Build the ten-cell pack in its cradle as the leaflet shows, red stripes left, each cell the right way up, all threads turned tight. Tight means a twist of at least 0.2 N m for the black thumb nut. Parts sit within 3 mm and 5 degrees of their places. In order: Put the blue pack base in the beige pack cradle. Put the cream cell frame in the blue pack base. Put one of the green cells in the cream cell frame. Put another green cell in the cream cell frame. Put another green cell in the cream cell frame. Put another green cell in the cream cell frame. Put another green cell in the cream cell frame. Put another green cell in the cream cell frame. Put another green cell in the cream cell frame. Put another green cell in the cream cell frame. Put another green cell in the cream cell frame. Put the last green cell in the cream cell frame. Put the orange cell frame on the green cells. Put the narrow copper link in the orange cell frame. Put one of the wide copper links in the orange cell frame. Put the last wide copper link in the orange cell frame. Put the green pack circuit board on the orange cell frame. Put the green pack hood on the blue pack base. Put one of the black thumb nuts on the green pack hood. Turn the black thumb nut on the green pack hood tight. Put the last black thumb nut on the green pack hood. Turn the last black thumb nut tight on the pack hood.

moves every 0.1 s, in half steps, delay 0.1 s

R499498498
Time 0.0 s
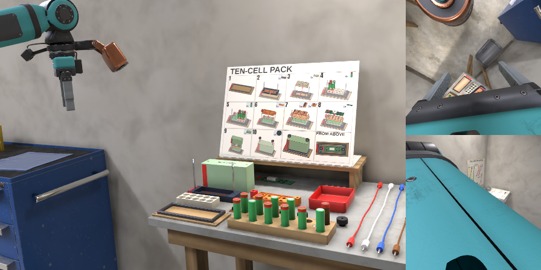C511 R411528523500600500463500593110

B503499500
B509495500
R499498498 B519490500
B529485500
B539481500
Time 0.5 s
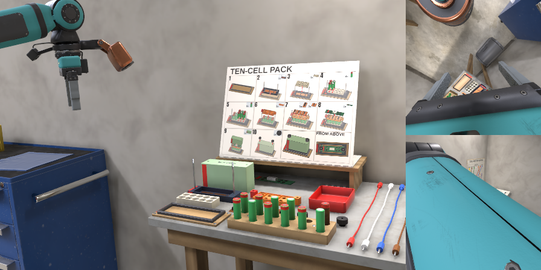C511 R419528523500600500463500593110

B546478501
B552475501
B557472500
B560470500
B562469501
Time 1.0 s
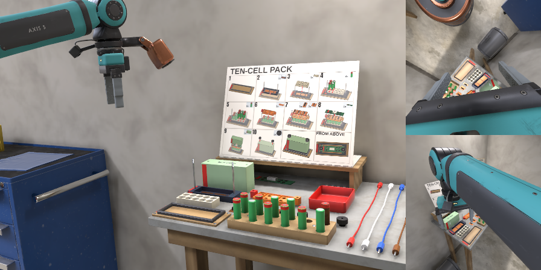C511 R449528520500600500463500593110

B563469501
B561469500
B558471500
B553473500
B548477500
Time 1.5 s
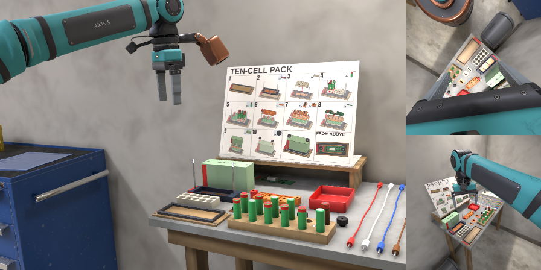C511 R484528517500600500463500593110

B540480500
B532484501
B522489501
B513494500
hold
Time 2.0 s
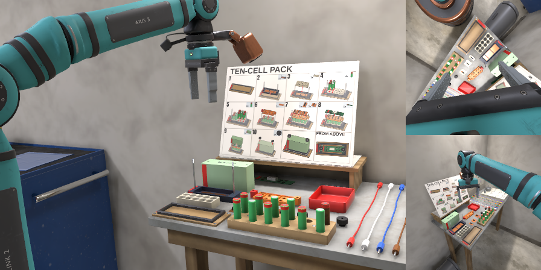C511 R500528516500600500463500593110

hold
hold
hold
hold
hold
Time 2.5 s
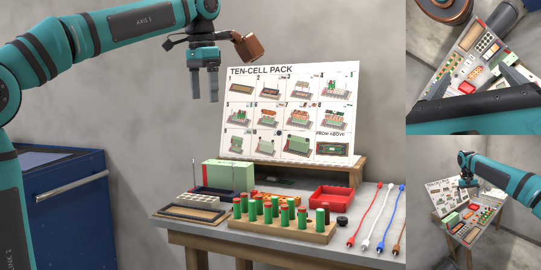C511 R501528516500600500463500593110

hold
R497490499500498500500
R498484501500494500497
R500482504500482500500
R500484511500470500497
R499488515500458500500
R498492518500452500500
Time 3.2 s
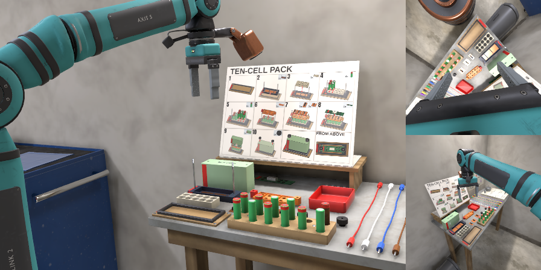C511 R501526517500600500454500589104

R498496518500448500500
R498500518500446500495
R499502520502446499500
R499504520502446499497
R500508522502448499500
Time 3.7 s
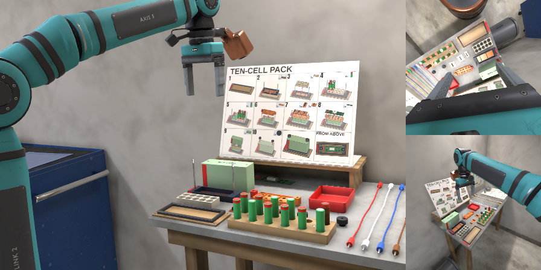C511 R501526521500600500428500570099

R500510523500448500497
R500512523500448500500
R499514526500446500497
R499518526500446500500
R499522526501448502497
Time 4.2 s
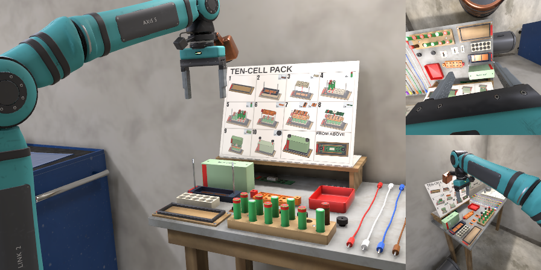C511 R501528526500600500407500536090

R499526526501448502500
R499530526501448502497
R499534526500446500500
R499536526500446500500
R499542526502448499500
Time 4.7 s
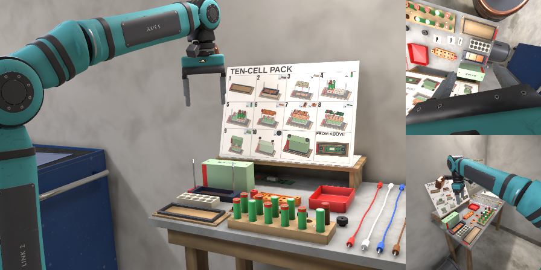C511 R501534531500600500400500504084

R499546526502448499495
R499552526500448500500
R498554524500448500497
R498560524500448500500
R500564522502448499497
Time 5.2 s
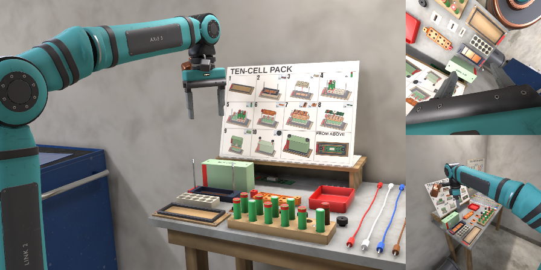C511 R501545537500600500406500465076

R499572520500446500500
R501578519500446500497
R501586519500448500500
R500596517501450502500
R497612516501452502500
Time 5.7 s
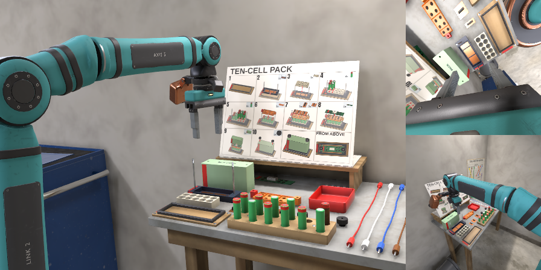C511 R501558541500600500423500436070

R499628513500456500497
R498634511502464499500
R498630507502474499500
R497606503
R498578501500492500500
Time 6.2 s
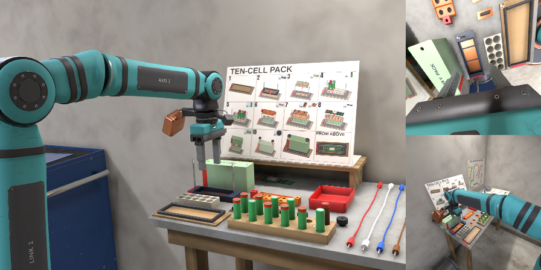C511 R501585545500600500445500417067

R497552499
R499536498
R499520498
hold
hold
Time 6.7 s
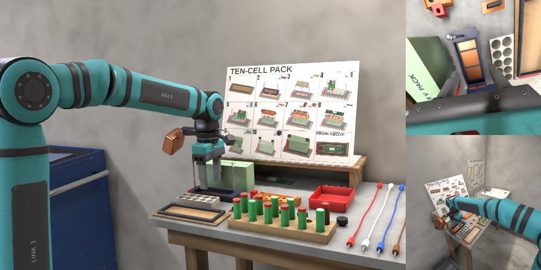C511 R501594545500600500447500415067

hold
hold
R499498498
hold
R499496496
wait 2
R499502498
R500510500
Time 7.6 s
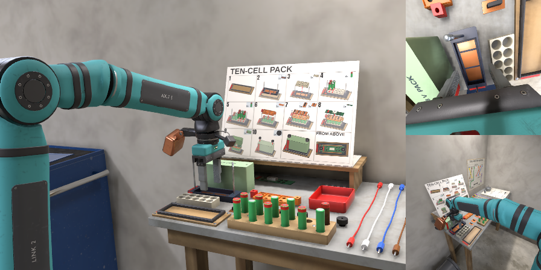C511 R501595545500600500447500415067

R499518503
R499522503
R498522501
R500522500
R499514498
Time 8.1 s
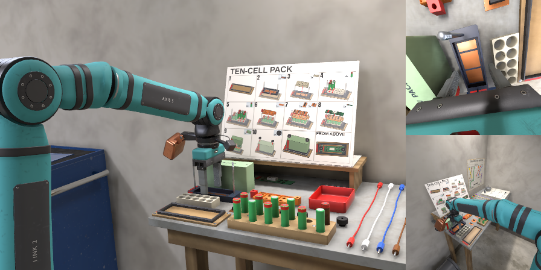C511 R501599545500600500447500415067

hold
hold
hold
R499498498500500500483
hold
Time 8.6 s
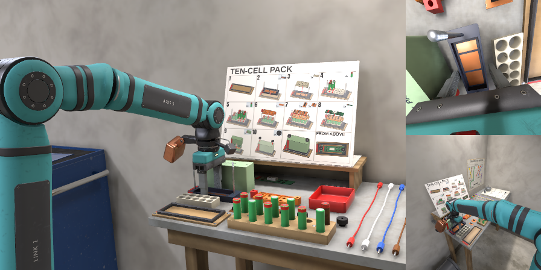C511 R501600545500600500447500415067

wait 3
R499498498500500500490
hold
hold
R499486496
R499472496
R499452496
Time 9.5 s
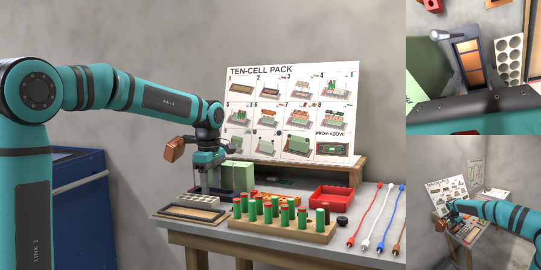C511 R501599545500600499447499415056

R495436491
R484434470
R472440442
R459454413502498499500
R447468394
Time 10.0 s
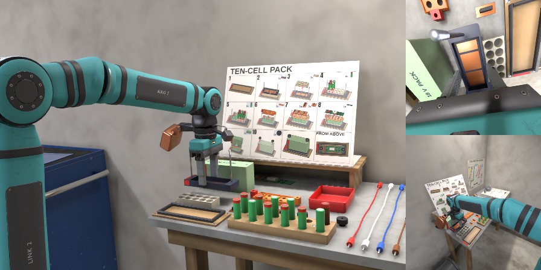C511 R499589540500600500447500415056

R440486381500498500500
R439502378
R444520386498498501500
R452532401
R464538428
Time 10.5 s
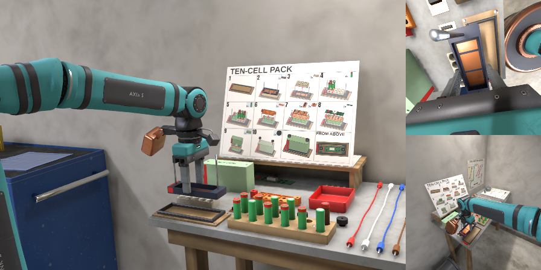C511 R487590516500600500448500414056

R477534455
R488524479
hold
hold
hold
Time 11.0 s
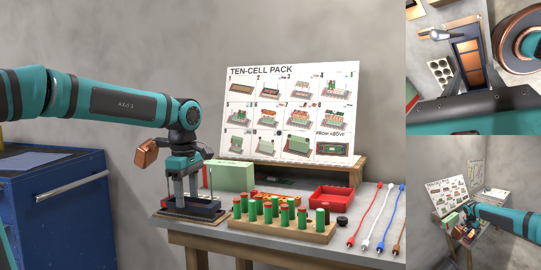C511 R485595511500600500448500414056

hold
R498502501
R498506501
R498512501
R498514501
R498516501
R499516498
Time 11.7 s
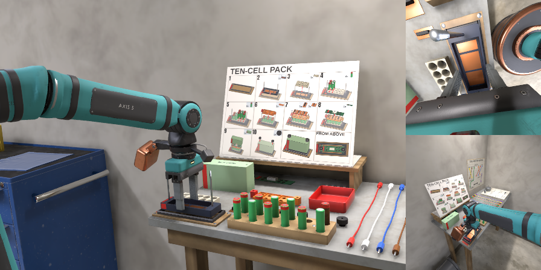C511 R485596511500600500448500414056

R499512498
hold
hold
hold
R497498499500500500510
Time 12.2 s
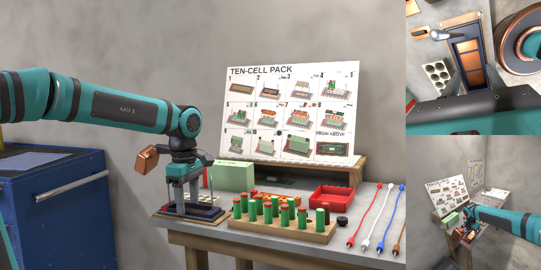C511 R485599511500600500448500414056

R497498499500500500508
hold
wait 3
R499484498
R501466502
R503436514
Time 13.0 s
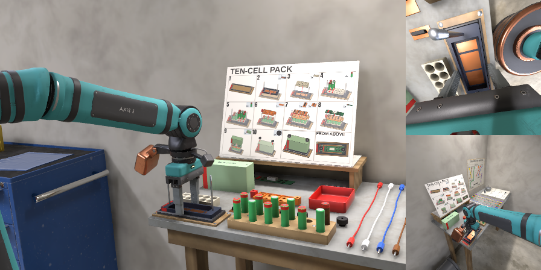C511 R485598511500600500448500414064

R508418531500500500496
R514424561
R519450585
R521498595
R520538587
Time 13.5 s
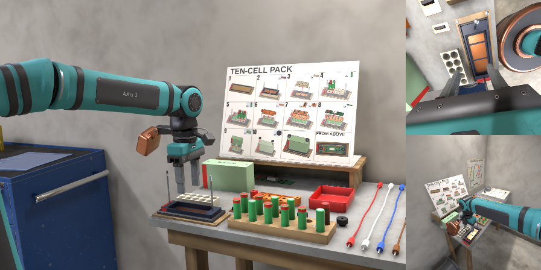C511 R487586521500600500448499414060

R512556560
R506552534502500499497
R502534512
hold
R500506500
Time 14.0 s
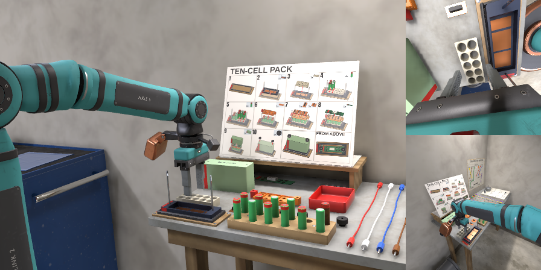C511 R489595531500600500448500414057

hold
hold
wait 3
R499502498
R499506498
R499510498
